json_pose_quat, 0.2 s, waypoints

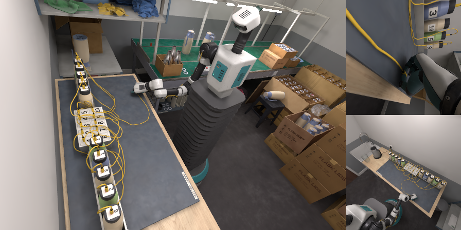R 409 -389 12, -15 -63 -76, 96 -26 2, 0, tips 17 37 103, 18 61 105, 7 44 68, -9 40 61, -21 39 55. Base. Camera 963 549 870, -54 -49 -68, -79 57 21
{"arm": {"position": [0.409, -0.389, 0.012], "rotation": [0.217, 0.748, 0.567, -0.266], "gripper": 0.000, "thumb": [0.017, 0.037, 0.103], "index": [0.018, 0.061, 0.105], "middle": [0.007, 0.044, 0.068], "ring": [-0.009, 0.040, 0.061], "little": [-0.021, 0.039, 0.055]}, "base": [0.000, 0.000, 0.000]}

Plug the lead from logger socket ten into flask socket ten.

{"arm": {"position": [0.407, -0.389, 0.009], "rotation": [0.209, 0.746, 0.570, -0.272], "thumb": [0.019, 0.045, 0.100], "index": [0.019, 0.051, 0.103], "middle": [0.007, 0.044, 0.066], "ring": [-0.010, 0.040, 0.059], "little": [-0.021, 0.039, 0.054]}}
